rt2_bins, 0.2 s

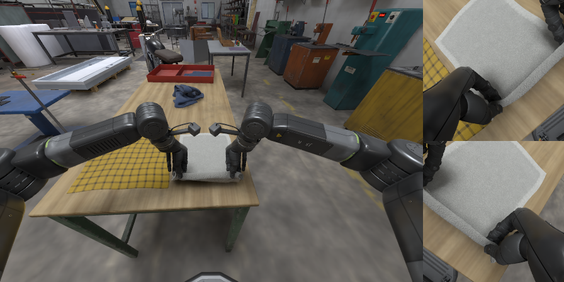R 458 -75 855, -46 4 -89, 88 18 -45, 1, tips 17 38 125, 22 53 126, 6 55 126, -12 47 122, -28 49 110. L 457 101 856, -46 -4 -88, -87 18 45, 2, tips 16 -37 125, 21 -54 126, 7 -54 126, -12 -47 122, -28 -49 109. Base. Camera 167 -1 1268, 74 -1 -67, -1 -100 0

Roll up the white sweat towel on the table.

0 136 130 127 128 150 128 255 128 128 128 128 128 128 128 128 128 128 128 128 128 128 128 136 129 127 128 149 126 255 128 128 128 128 128 128 128 128 128 128 128 128 128 128 128 128 128 128
